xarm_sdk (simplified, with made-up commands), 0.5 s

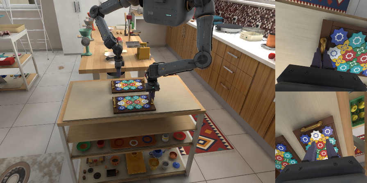R 175 -294 118, 0 0 -100, -82 -57 0, 32. L 232 60 50, -1 1 -100, 70 -71 -1, 10. Base. Camera 1217 621 785, -70 -49 -51, -58 81 2
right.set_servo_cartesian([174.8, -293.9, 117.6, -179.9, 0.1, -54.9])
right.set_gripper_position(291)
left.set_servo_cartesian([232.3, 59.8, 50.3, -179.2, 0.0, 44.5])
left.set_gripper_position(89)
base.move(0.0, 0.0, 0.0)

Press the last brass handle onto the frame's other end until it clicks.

right.set_servo_cartesian([174.6, -294.2, 117.2, -179.8, 0.1, -54.9])
left.set_servo_cartesian([232.0, 58.8, 50.3, -179.7, -0.3, 45.0])
left.set_gripper_position(269)
base.move(0.1, 0.1, 0.0)
